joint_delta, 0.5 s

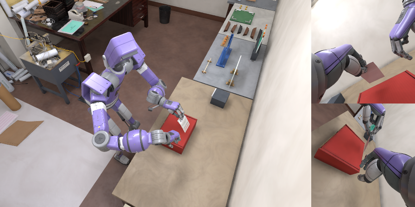R joints 98 55 -66 90 101 -62 -55, 575 -205 161, 28 -1 -96, 20 98 5, 24, tips 15 27 124, 24 66 125, 6 66 126, -10 40 66. L joints 65 9 -56 119 -28 -85 53, 549 -39 212, 71 -3 -71, -71 2 -71, 0, tips 15 -40 123, 23 -50 125, 7 -51 124, -10 -43 56. Torso joints 439. Base. Camera 737 -795 1269, -28 57 -77, 90 44 1

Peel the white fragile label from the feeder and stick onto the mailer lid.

R500500500500500500500499t500500500i500499500m500500500 L499500499499499501501500t502489496i498509496m499507497r500500500 B500500500
